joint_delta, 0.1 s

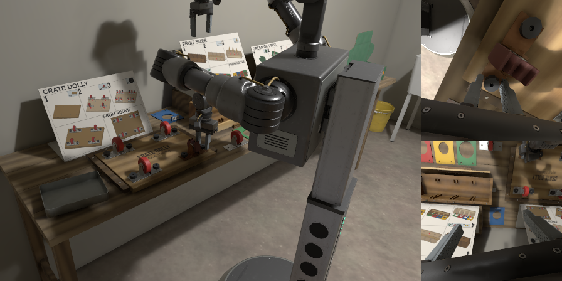R joints 140 7 -144 61 -85 63 121, 582 -257 461, 0 0 -100, 0 100 0, 110. L joints 95 -11 -115 92 -64 4 105, 431 -51 45, 0 0 -100, 100 4 0, 31. Torso joints 747. Base. Camera -216 1004 751, 44 -76 -48, -85 -52 4

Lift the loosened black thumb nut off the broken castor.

R500501502502500498502500 L533483451507560527184500 B500500500
